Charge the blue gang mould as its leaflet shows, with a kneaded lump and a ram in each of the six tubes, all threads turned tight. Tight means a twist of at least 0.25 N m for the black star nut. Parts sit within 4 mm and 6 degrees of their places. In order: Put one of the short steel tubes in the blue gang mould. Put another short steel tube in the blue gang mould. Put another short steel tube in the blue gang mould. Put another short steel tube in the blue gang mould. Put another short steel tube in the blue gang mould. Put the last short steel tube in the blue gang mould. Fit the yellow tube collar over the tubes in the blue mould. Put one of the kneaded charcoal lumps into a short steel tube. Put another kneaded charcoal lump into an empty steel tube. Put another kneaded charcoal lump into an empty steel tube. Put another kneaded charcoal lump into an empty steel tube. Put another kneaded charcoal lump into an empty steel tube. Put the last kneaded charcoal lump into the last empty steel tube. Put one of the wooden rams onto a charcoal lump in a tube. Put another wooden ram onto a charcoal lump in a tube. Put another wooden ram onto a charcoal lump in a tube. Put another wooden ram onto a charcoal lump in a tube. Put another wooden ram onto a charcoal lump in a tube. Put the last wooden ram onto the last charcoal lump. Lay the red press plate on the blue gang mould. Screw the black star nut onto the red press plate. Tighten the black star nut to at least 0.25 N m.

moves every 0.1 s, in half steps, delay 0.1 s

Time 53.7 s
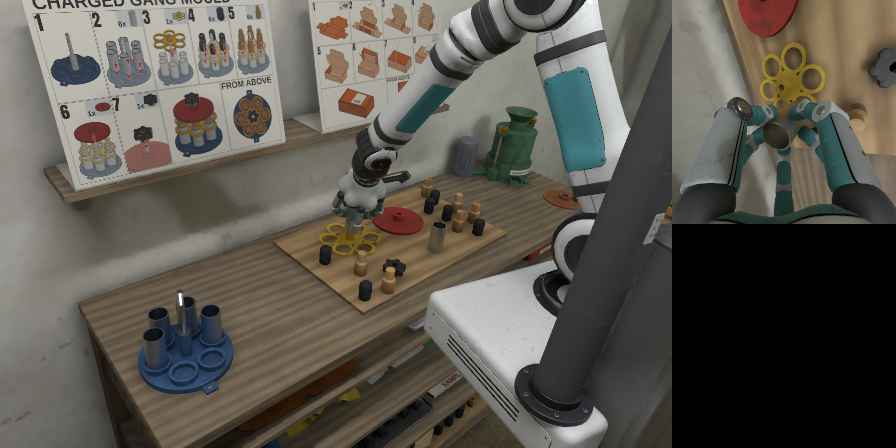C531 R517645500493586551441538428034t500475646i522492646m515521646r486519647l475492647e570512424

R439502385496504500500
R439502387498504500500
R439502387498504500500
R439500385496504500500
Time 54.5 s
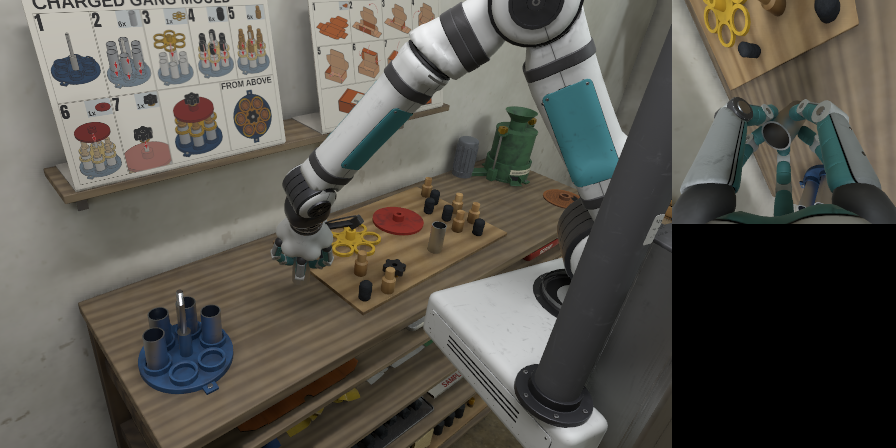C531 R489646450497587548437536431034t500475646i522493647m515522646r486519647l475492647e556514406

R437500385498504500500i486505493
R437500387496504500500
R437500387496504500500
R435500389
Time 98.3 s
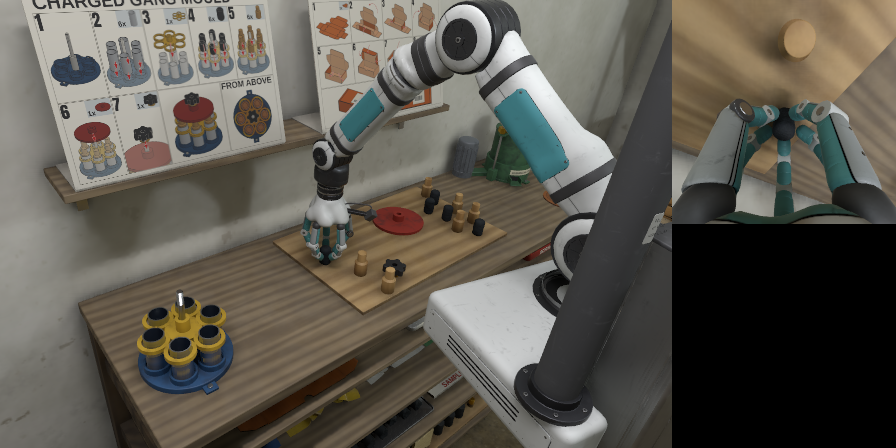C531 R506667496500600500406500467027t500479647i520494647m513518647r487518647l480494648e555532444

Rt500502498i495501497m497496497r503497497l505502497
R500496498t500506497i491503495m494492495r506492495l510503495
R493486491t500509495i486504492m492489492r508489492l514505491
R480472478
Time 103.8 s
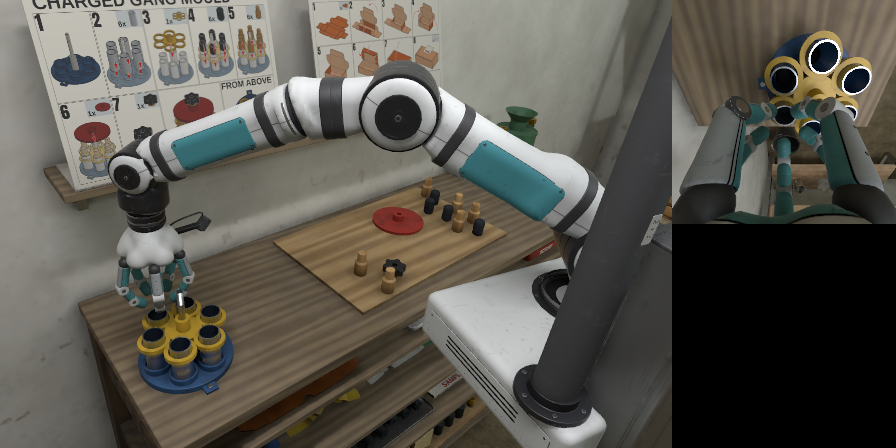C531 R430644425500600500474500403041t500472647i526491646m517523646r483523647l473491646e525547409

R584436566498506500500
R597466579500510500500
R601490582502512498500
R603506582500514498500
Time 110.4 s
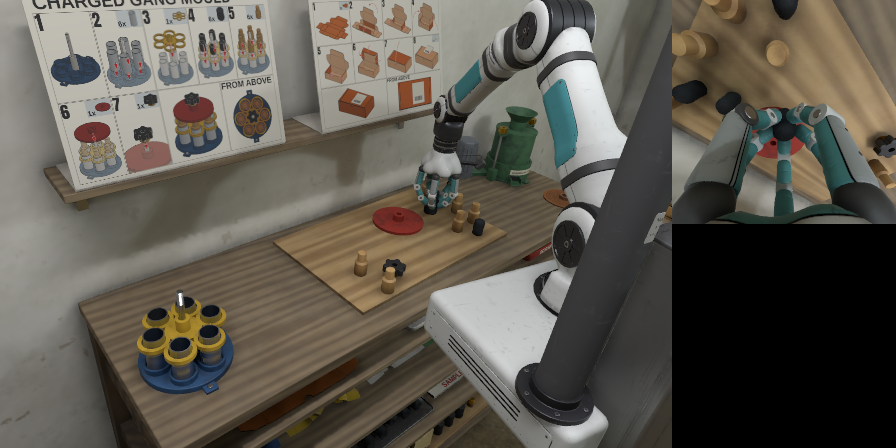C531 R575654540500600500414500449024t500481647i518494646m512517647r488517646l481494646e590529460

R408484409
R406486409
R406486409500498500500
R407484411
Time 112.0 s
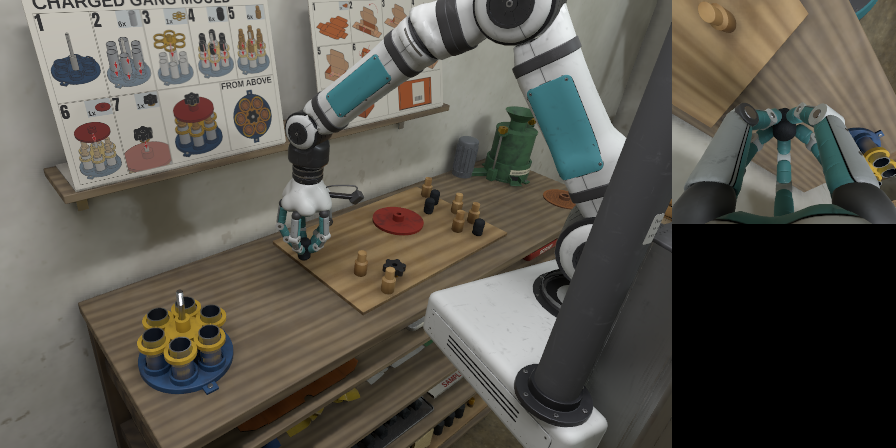C531 R488642461500600500415501448024t500481647i518494646m512517647r488517646l481494646e557517420

R409486411
R409488411
R413492415
R419498420
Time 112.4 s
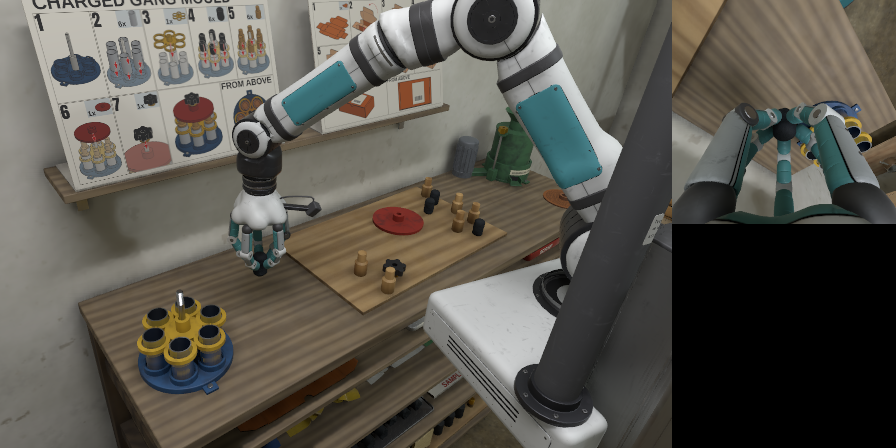C531 R467639442500600500415500448024t500481647i518494646m512517647r488517646l481494646e547522413

R432506433
R450514448m491490494
R467520467
R482522481
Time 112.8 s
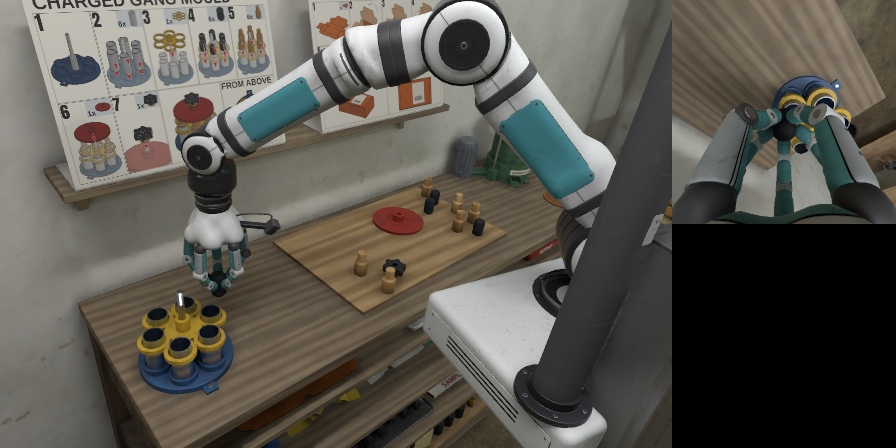C531 R454641430500600500415500448024t500481647i518494646m512517647r488517646l481494646e541527410

R493512493
hold
R504498498
hold
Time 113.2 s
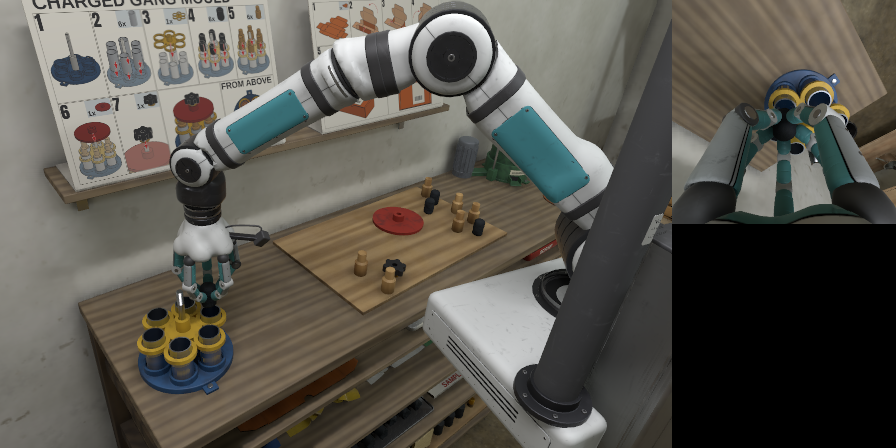C531 R451644428500600500415500448024t500482647i518494646m512517647r488517646l481494646e538530410

Ri489503494r509490493
hold
R504496500
R506496502
hold
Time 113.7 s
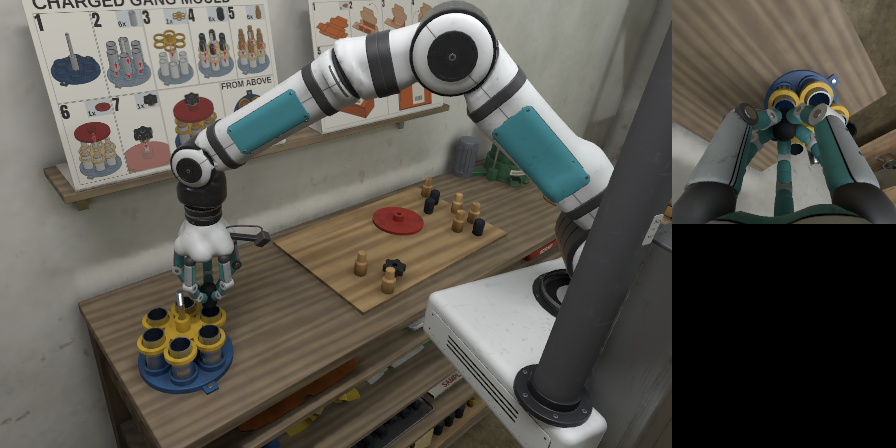C531 R451644428500600500415500448024t500482647i518494646m512517647r488517646l481494646e538530410

hold
hold
R502498498
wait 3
R502506498502500500500
R502516496
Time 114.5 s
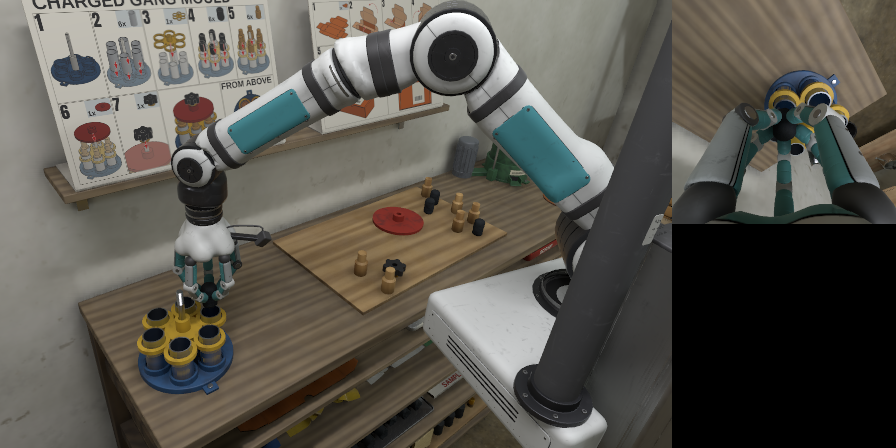C531 R452645428500600500415500448024t500482647i518494646m512517647r488517646l481494646e538530409

R502518496
R502514498
R504518500
R504522500
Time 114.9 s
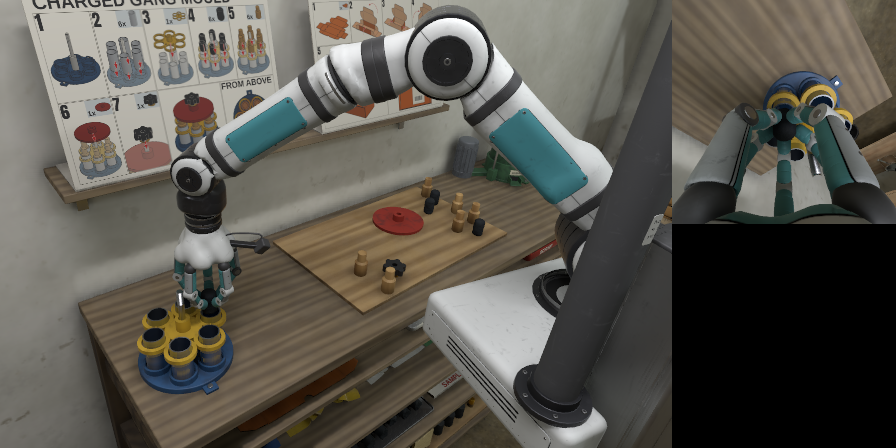C531 R451649427500600501415500448024t500482647i518494646m512517647r488517646l481494646e536532410

R504522500
R502516500
hold
hold
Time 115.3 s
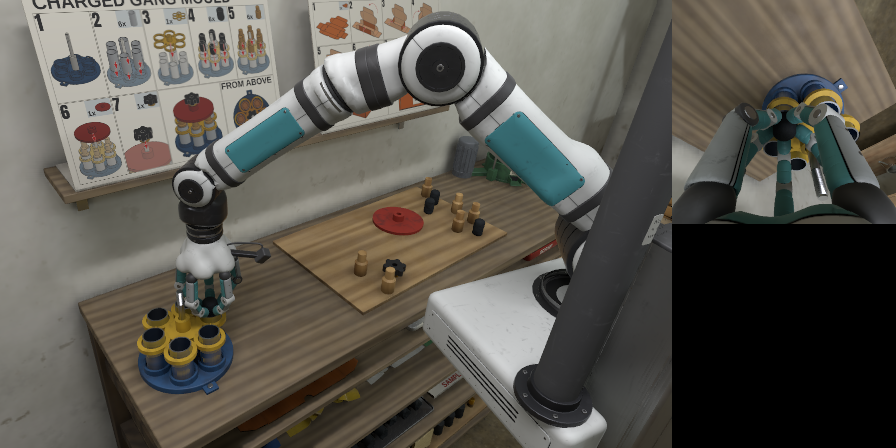C531 R451653427500600501415500448024t500482647i518494646m512517647r488517646l481494646e535533410

hold
R502500498t500505498i495502497m496494497r505495497l506502497
Rt500501500i499500500m500499500r500499500l501500500
Rt500499500i501500500m500501500r499500500l499500500
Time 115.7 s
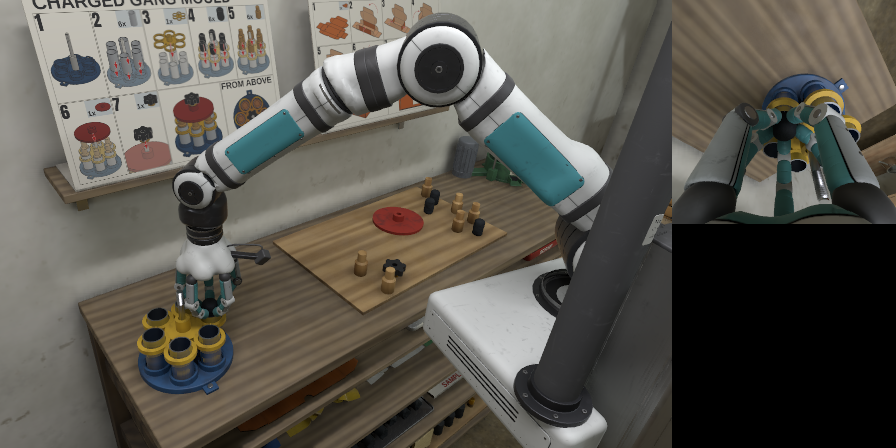C531 R451654427500600501415500448025t500481647i519494646m513517647r488517646l481494646e535533410

Rm500501500r499501500
Rt500499499i501500499l499500499
R504494500t500499499m501501499r500501499
R508476503t500495499i505498499m503504499r498504499l495498499
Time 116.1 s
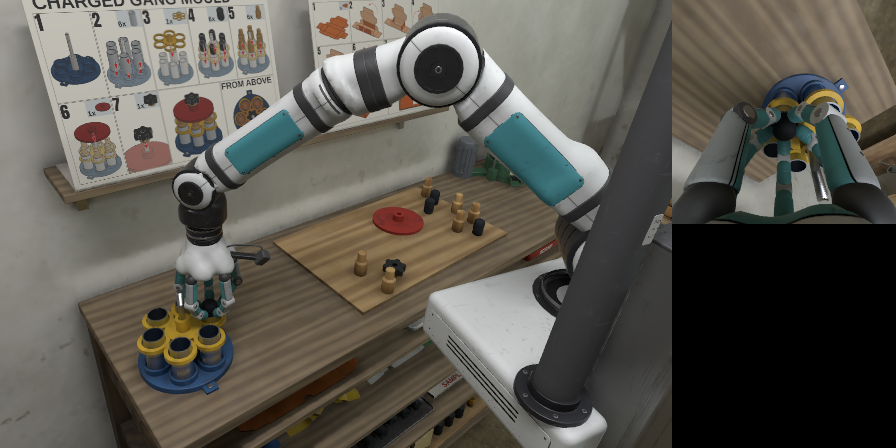C531 R451654427500600501415500448028t500480647i520494646m513518647r486519647l479494647e535533410

R519456511t500491500i507497500m505507499r496506500l492497500
R547446530500500500500m504505500l494497500
R574450550500502498500t500496501m502502501r498503501
R596466569500506500500t500499500r499500500
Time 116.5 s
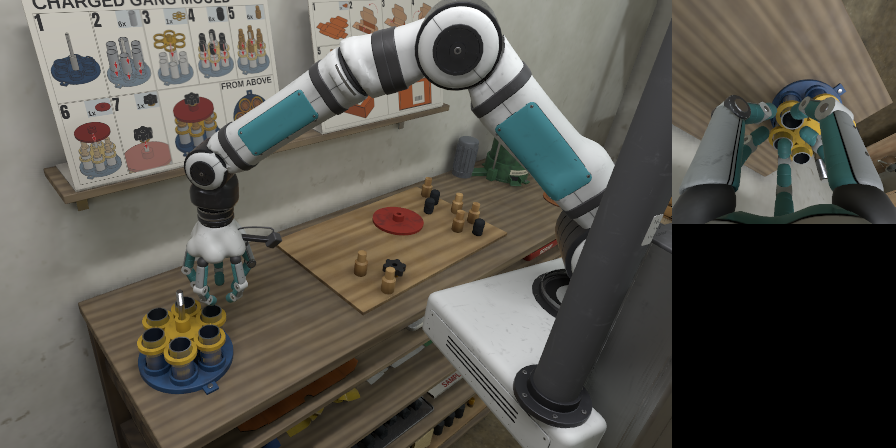C531 R458645432500600501415500448042t500471646i526491646m517524646r483524647l473491646e540528411

R604484576500512500500r500499500
R611498577500516498500m499500500
R610504575500516498500
R608506576500516500500
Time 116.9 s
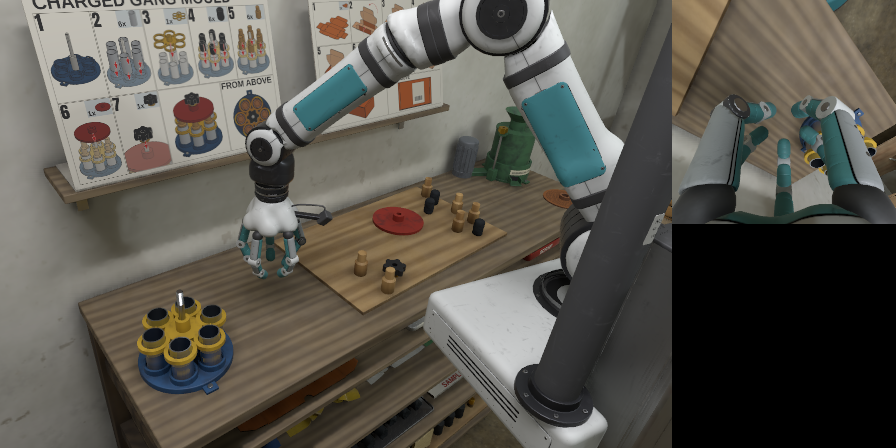C531 R481643448500600500410500456042t500471646i527491646m517524647r483523647l473491646e553518415

R609506578502518500500
R611508577502518498500
R611508577500518498500
R611506577500518500500
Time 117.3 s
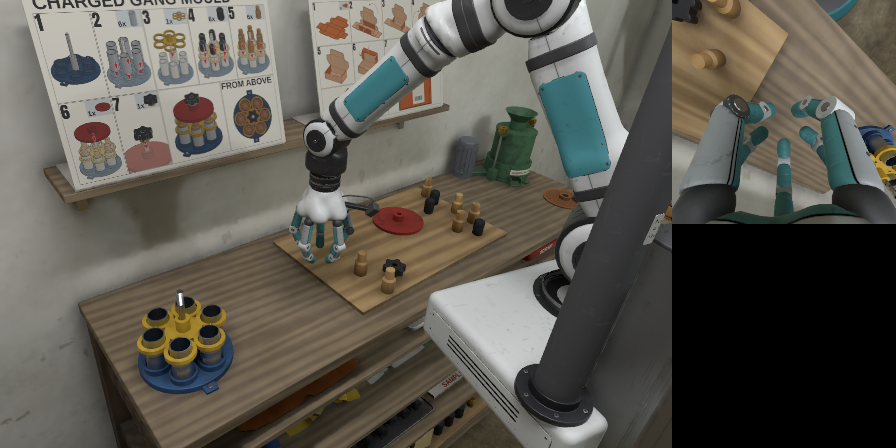C531 R507645466500600500405500469042t500471646i527491646m517524647r483523647l473491646e567512422

R609506578502518500500
R609506578502518498500
R609506578502516498500
R611508577502516500500
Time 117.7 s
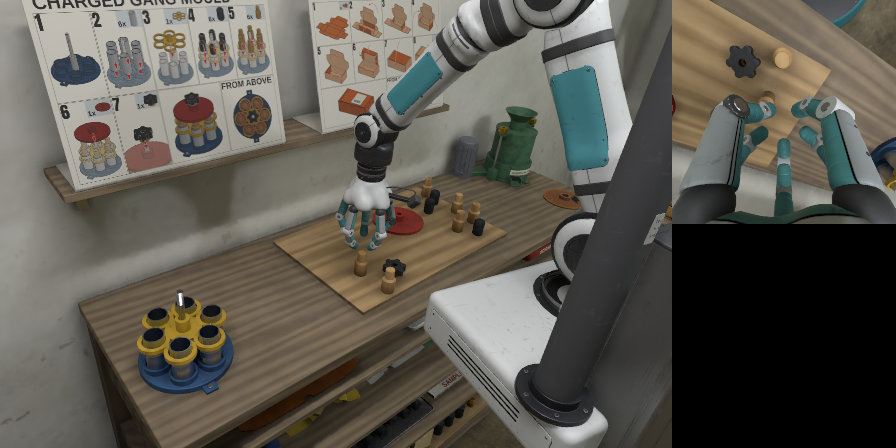C531 R531647483500600500402500482042t500471646i527491646m517524647r483523647l473491646e576511428

R611508577500518500500
R609508578500518498500
R609506580502518498500
R609506580502518498500
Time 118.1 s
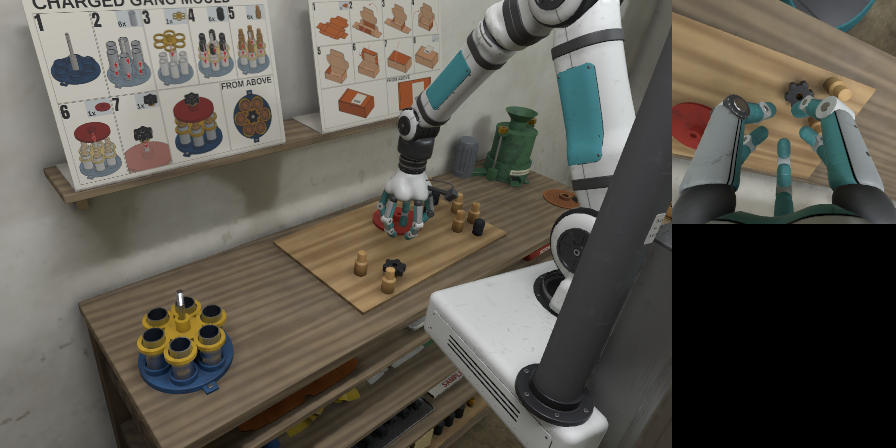C531 R552648497500600499400500494042t500471646i527491646m517524647r483523647l473491646e582512433

R611508577502518500500
R609508580502518500500
R609508580502516498500
R609508578500516498500
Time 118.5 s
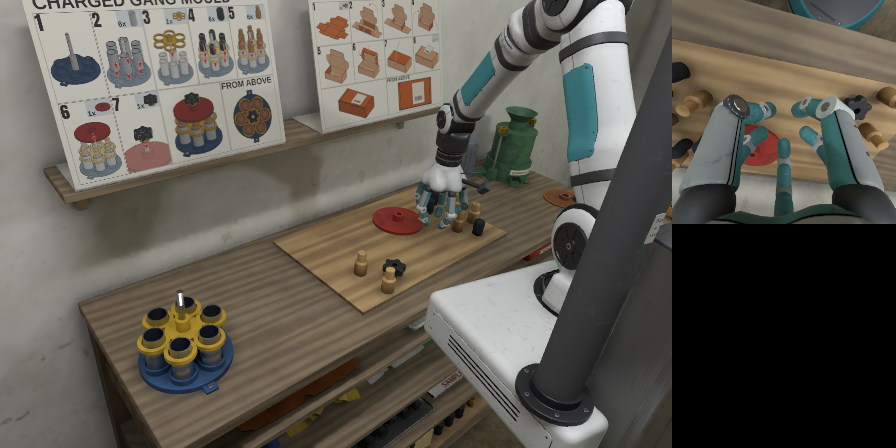C531 R575650514499600500400499507042t500471646i527491646m517524647r483523647l473491646e590515442

R609508578500516498500
R604510574502514500500
R598512568502512500500
R581514556
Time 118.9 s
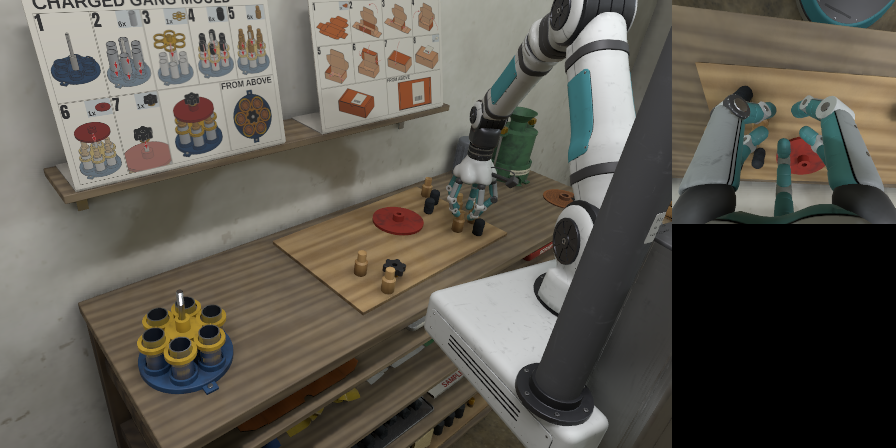C531 R598653530499600500402499518042t500471646i527491646m517524647r483523647l473491646e599522453

R562516543
R540520527
R523522516
R509514507
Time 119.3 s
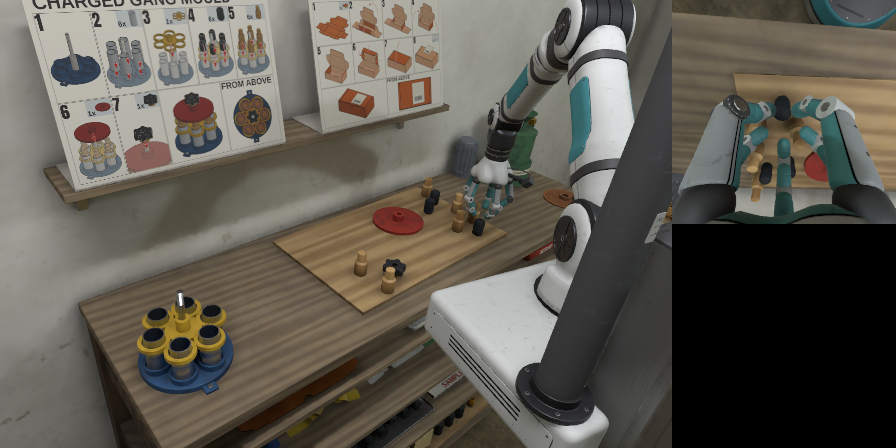C531 R611658539500600499402500520042t500471646i527491646m517524647r483523647l473491646e606530461

hold
hold
R500498496
hold
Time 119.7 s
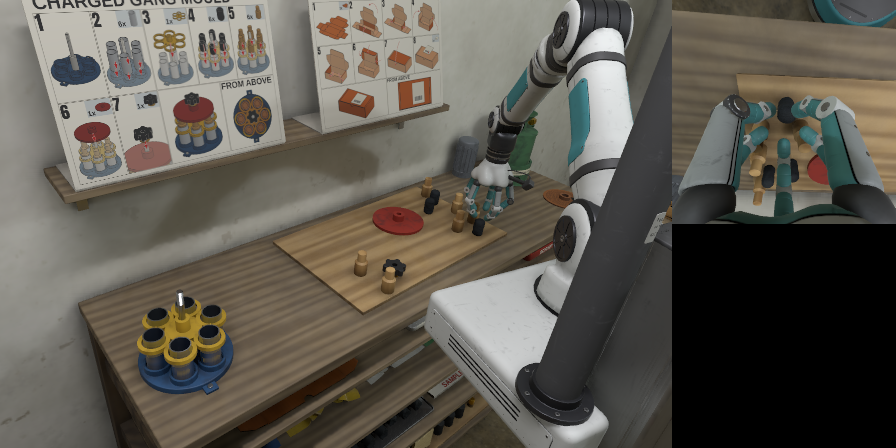C531 R611658539500600500402500520042t500471646i527491646m517524647r483523647l473491646e606530461

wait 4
R500498498
R498498498
hold
hold
hold
R500516496
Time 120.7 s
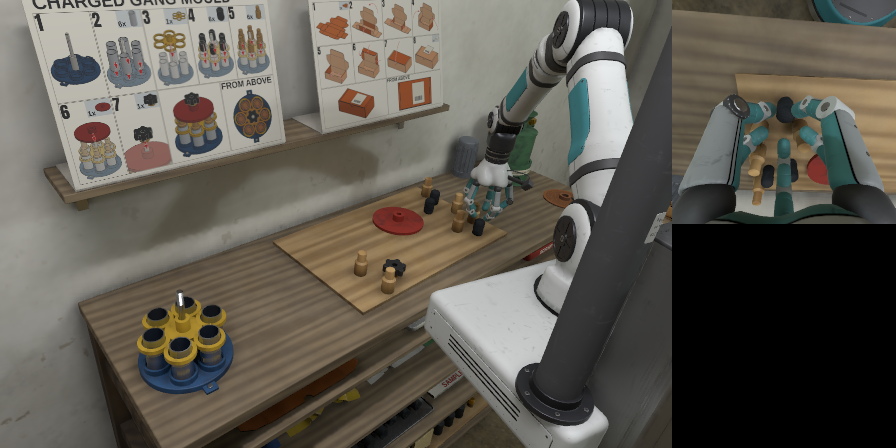C531 R611658539500600500402500520042t500471646i527491646m517524647r483523647l473491646e606530461

R500532494
R498538494
R498534496
R500518496
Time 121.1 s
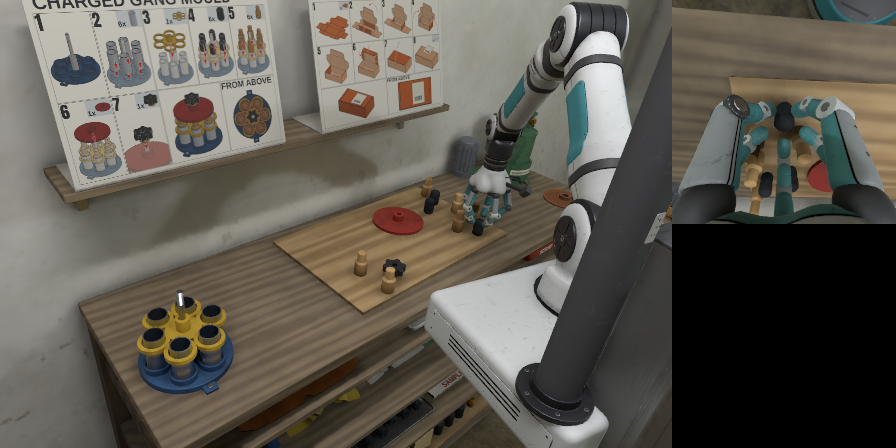C531 R610664539500600500402500520042t500471646i527491646m517524647r483523647l473491646e606533463

hold
R502498498
hold
hold
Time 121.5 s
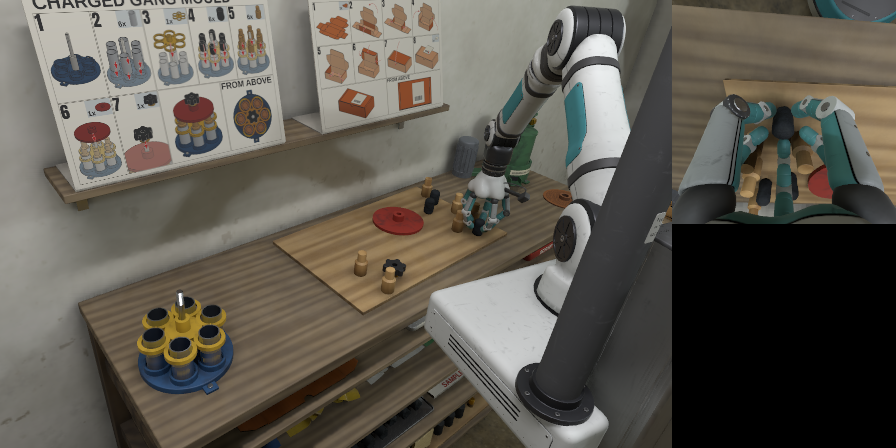C531 R610667538500600500402500520042t500471646i527491646m517524647r483523647l473491646e606534464

hold
Rt500503500i497501500m497496499r502497500l502501500
R500500498t500507500i494502500m495493499r504494500l506502500
Rt500510500i491503500m494491499r506492500l509503500
Rt500511500i490504500m494491500r507491500l511504500
Rt500505500i495502500m497496500r504495500l504502500
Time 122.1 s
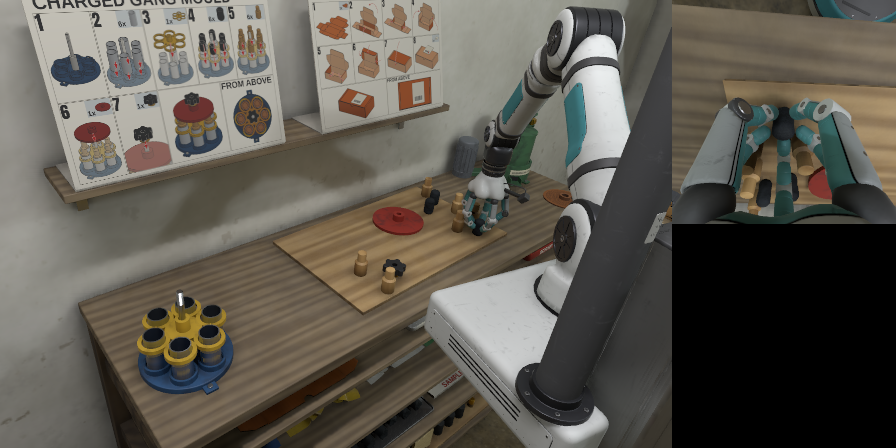C531 R610667538500600500402500520027t500479647i521493647m512517647r487518647l478493646e606534465

Rt500499500m501500500r500500499l499500500
Rt500504497i495501497m496495496r504494496l505501497
R500496498t500508496i491503495m493491494r507490494l510503495
R500476496t500510495i490503494m493490494r508489493l512504494
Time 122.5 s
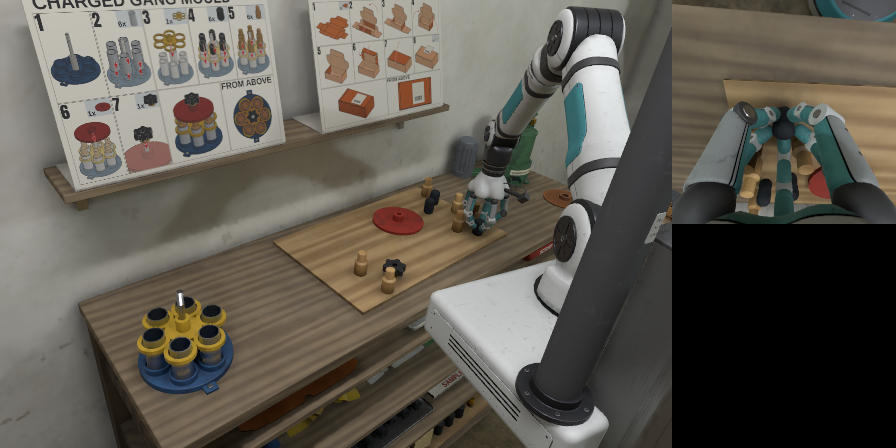C531 R610667538500600500402500520025t500479647i519494647m512516647r487517647l480493647e606534465

R493452493t500508497i492503496m494492496r507491495l509503496
R468436474
R440432455m494493496
R415444437
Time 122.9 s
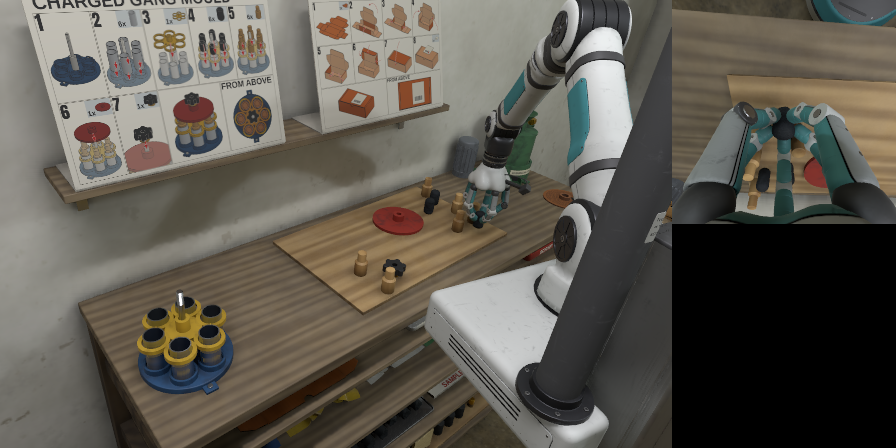C531 R606657535500600500402500520024t500480647i518494647m512516647r488517647l480493646e603525456

R402462426t500508496i491503495m493492495r507490494l510503495
R395474420t500509496i490503495m493490494r508489494l511504495
R395476420500498500500t500510495i489503494m492489493r509488493l512504494
R395476420
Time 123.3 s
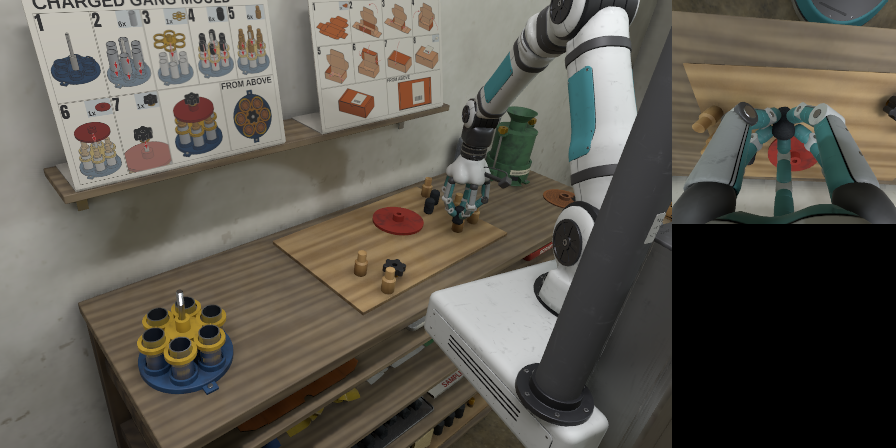C531 R587650522500600500402500520024t500480647i518494646m511516647r488517647l481494646e596518447

R395476422r508488493
R395476422
R395476422
R395476422498498502500
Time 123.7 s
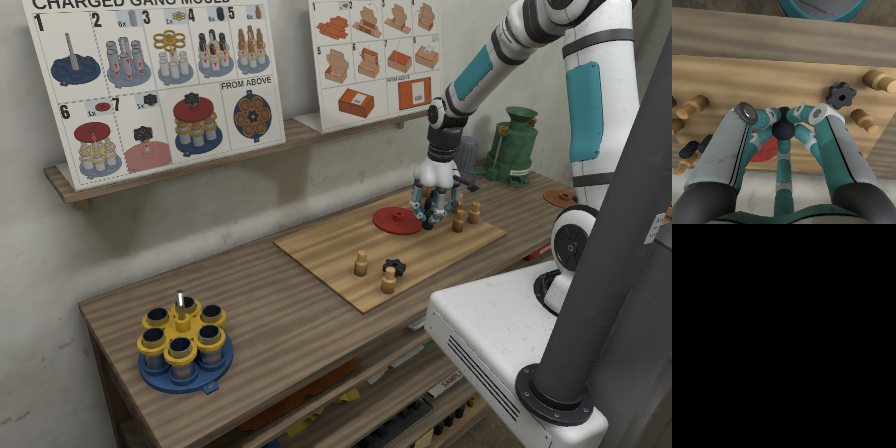C531 R561644503501600501402501519024t500480647i518494646m511515647r488517647l481494646e586510432

R395476422
R395476420
R395476422
R395476422
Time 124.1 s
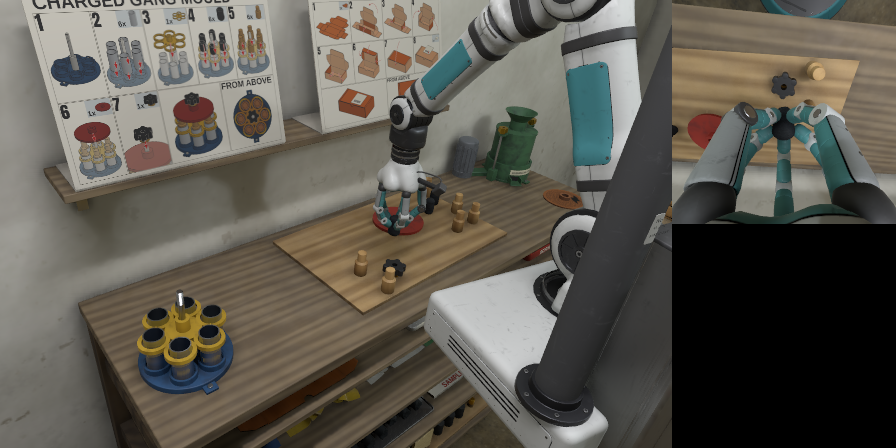C531 R540640489501600501402501518024t500480647i518494646m511515647r488517647l481494646e582509425

R395476422
R395476422498498502500m491490493
R395476422
R395476422
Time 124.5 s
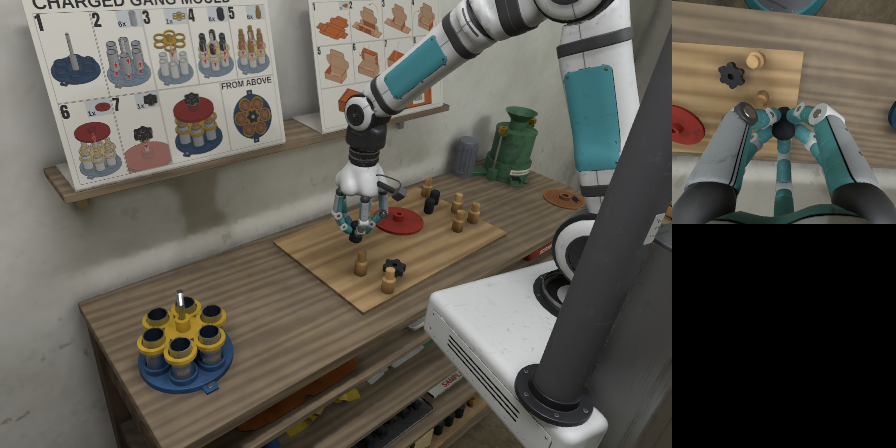C531 R514634470501600500402501517024t500480647i518494646m511516647r488517647l481494646e574508418

R395476422
R395476422
R395476422
R395476422500498502500
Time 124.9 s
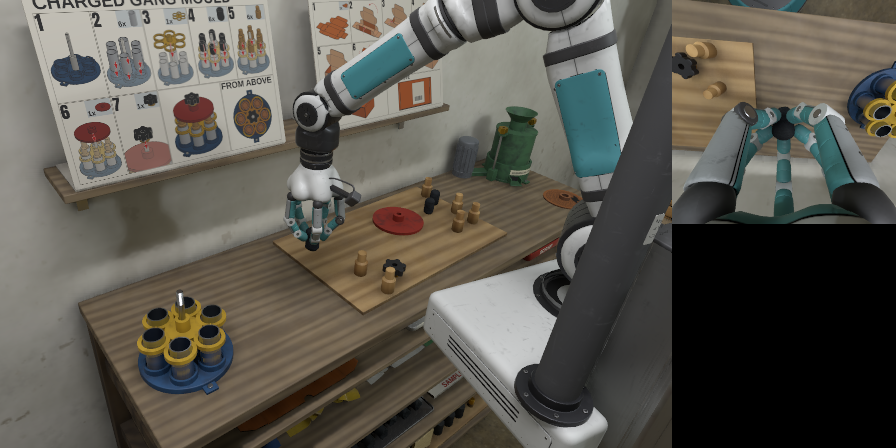C531 R491630454501600500402501517024t500480647i518494646m511516647r488516647l481494646e565511414

R395476422
R397474422
R397476422498498500500
R397476422
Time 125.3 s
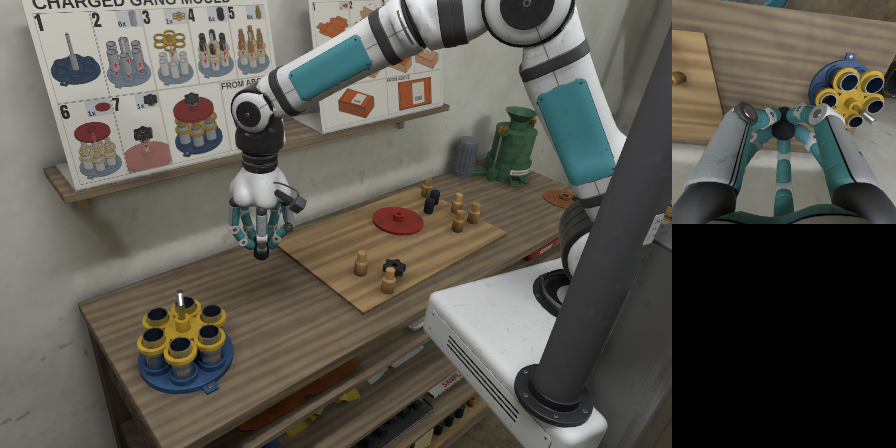C531 R468625437501600501401500516024t500480647i518494646m511516647r488516647l481494646e553517410

R397480422
R397492422
R400512424
R412542433
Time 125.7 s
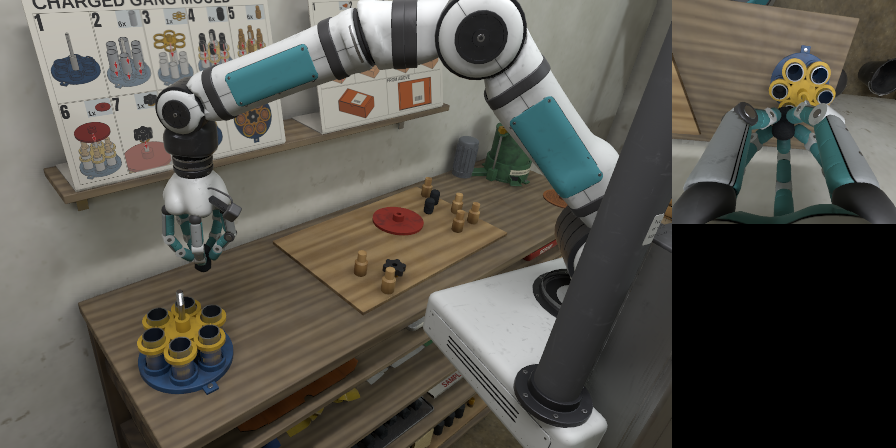C531 R444622421501600500401501516024t500480647i518494646m511516647r488516647l481494646e538529405

R429568445
R457576465
R480572482
R496556494
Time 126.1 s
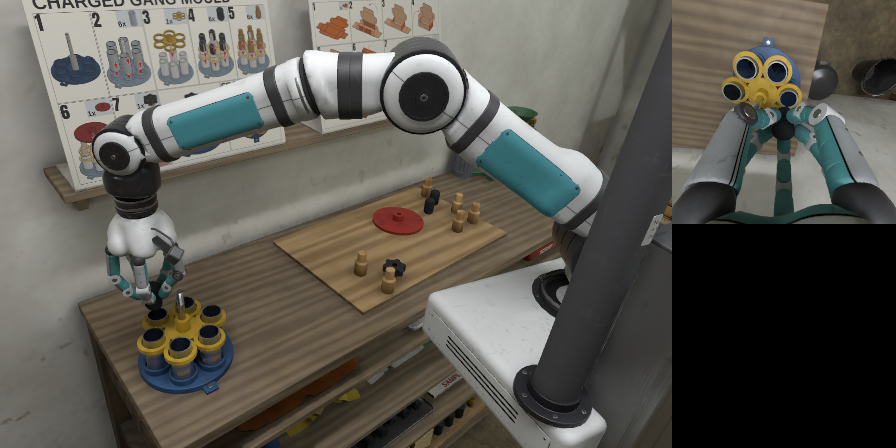C531 R431637411501600500401501516024t500480647i518494646m511516647r488516647l481494646e527543402

R500540498
R502520500
hold
R504498500500500502500
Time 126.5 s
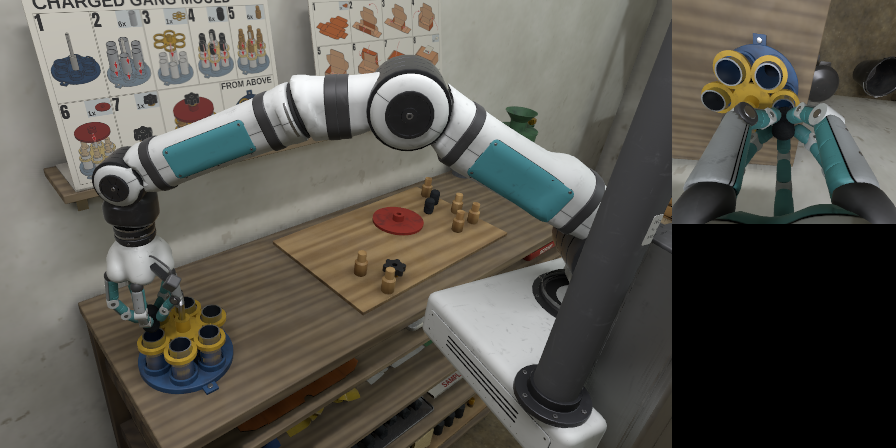C531 R430645410501600500401501516024t500480647i518494646m511516647r488516647l481494646e525545402

hold
hold
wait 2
R504496500
R506496500
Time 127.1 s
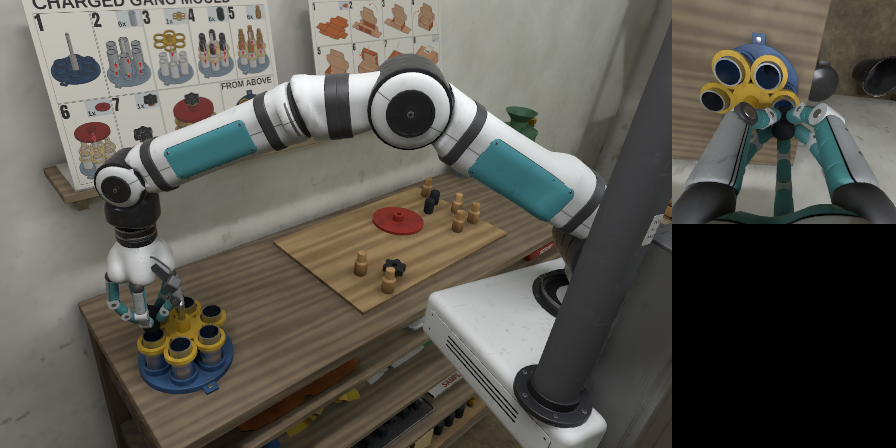C531 R430644410500600500401500516024t500480647i518494646m511516647r488516647l481494646e525545402

hold
R504498500
Ri489502495m491491494
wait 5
R502506500
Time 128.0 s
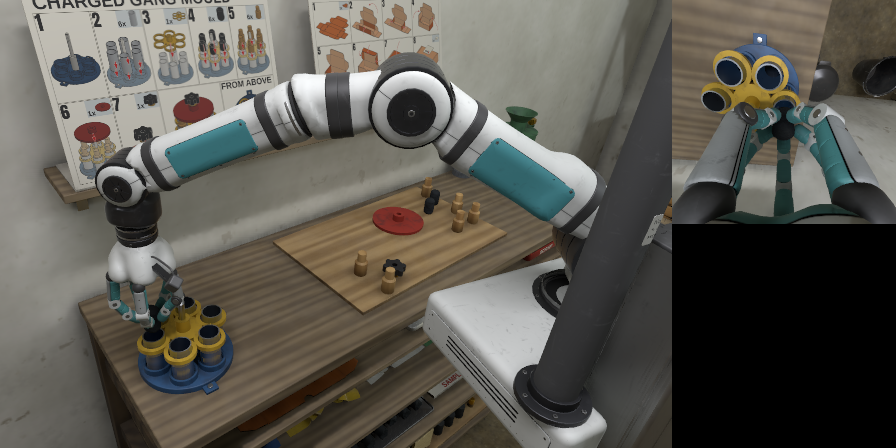C531 R430644410500600500401500516024t500480647i518494646m511516647r488516647l481494646e526545402

R502516500
R502520500
R504516500
R504516500
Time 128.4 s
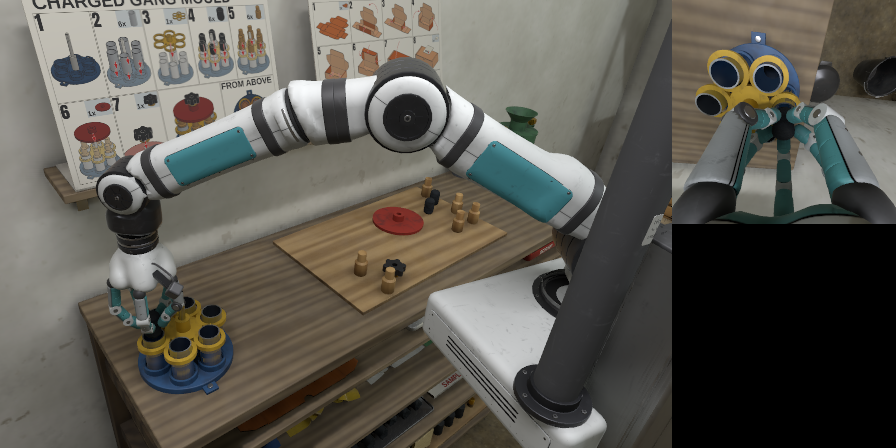C531 R430648411500600500401500516024t500480647i518494646m511516647r488516647l481494646e525546403

R504520500
R502520498
R502518498
hold
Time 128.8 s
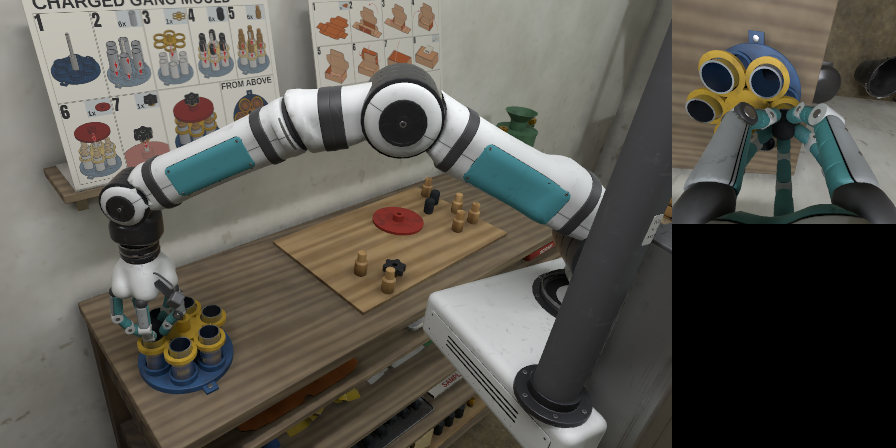C531 R430653411500600500401500516024t500480647i518494646m511516647r488516647l481494646e523549403

R504500500
hold
hold
Rt500508496i492502496m494493496r507491495l509503495
R502498498t500503499i497501499m498498499r502497499l503501499
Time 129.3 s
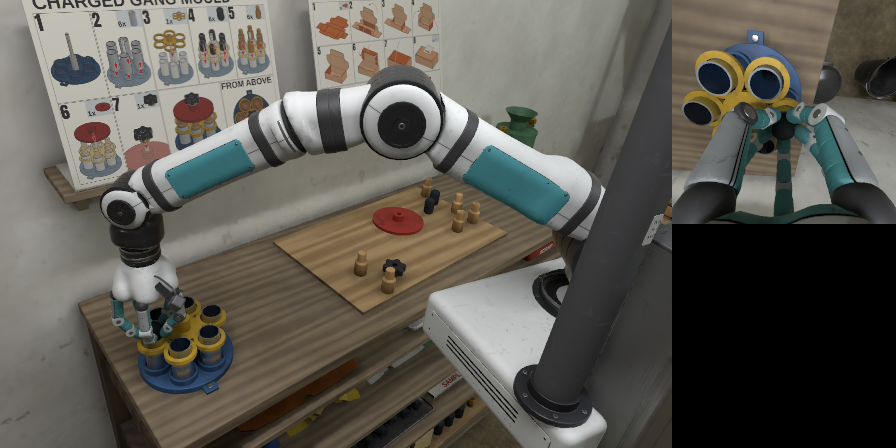C531 R430654411500600500401500516024t500480647i518494646m511516647r488516647l481494646e523549403

Rt500499500i501500500m500501500r499500500l499500500
hold
R504498500t500499500m500500499r500500499
R504494500i501499499m501501499r500501499l499500499
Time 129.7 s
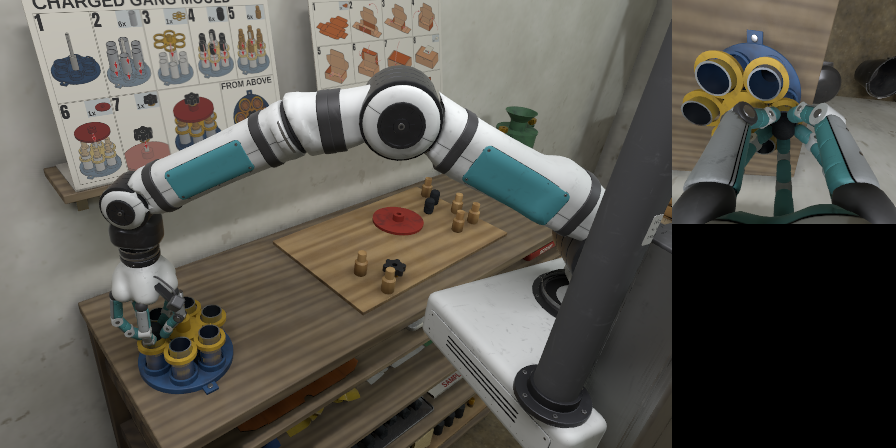C531 R430654410500600500401500516027t500478647i520494647m512517647r486518648l479493647e523549403

R504476500t500497499i503499499m502502499r499503499l497499499
R504452500t500493499i507497499m504506499r496506499l493498499
R508420505t500492499i507498500m505506500l493498500
R519404517t500495500m504505501l496499501
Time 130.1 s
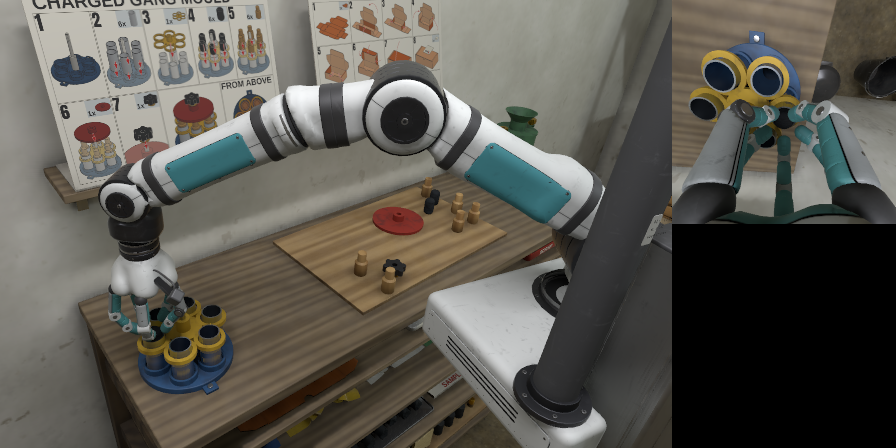C531 R430647411500600500401500516035t500474647i523492646m514520646r485521647l475492646e526544403

R544412543500504500500i503499501m502502501
R568438569502508500500
R583470586502510500500
R589498589502508502500
